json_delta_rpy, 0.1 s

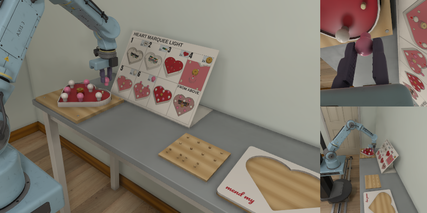R 599 164 905, -1 -1 -100, 100 -3 -1, 24. Base. Camera -74 -570 1303, 73 50 -47, 60 -80 6

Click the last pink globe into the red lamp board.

{"arm": {"position": {"x": -0.3, "y": 6.1, "z": -4.5}, "grip": 0.00}}
